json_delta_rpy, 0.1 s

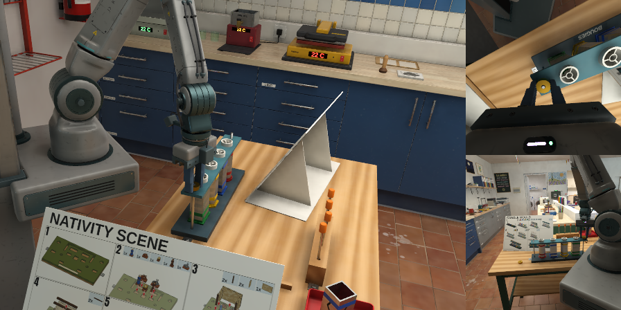R 253 -264 150, 1 0 -100, 94 34 0, 27. Base. Camera -243 -1072 714, 54 71 -45, 82 -57 8

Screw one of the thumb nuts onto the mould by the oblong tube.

{"arm": {"rotation": {"roll": 0.0, "pitch": 0.0, "yaw": -0.3}, "grip": 0.35}}
